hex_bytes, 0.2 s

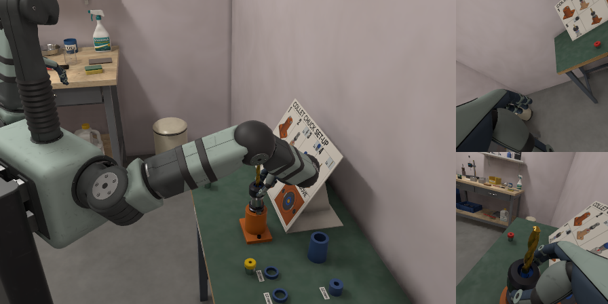R 95 729 1014, -58 82 1, 3 0 100, 43, tips 12 10 104, 20 66 105, 6 65 105, -9 34 50. L -566 522 1283, 0 100 0, -63 0 -77, 81, tips 13 10 103, 18 -89 104, 3 -89 105, -11 -90 102. Base. Camera 895, 0 51 86, 100 -1 0

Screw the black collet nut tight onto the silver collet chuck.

7F97E480A56B7EEB98A7180080080080080080080080080080080D7F08018067FE800800800000800800800800800800800800800800800800800800800
